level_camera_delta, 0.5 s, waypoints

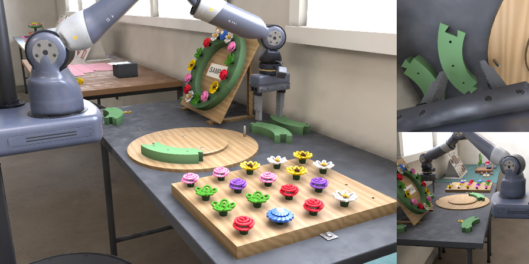R 200 326 1249, -1 100 0, -88 -1 -48, 64. Base. Camera 396, -1 29 96, 100 2 0

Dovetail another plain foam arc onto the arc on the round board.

R520510512500504500500
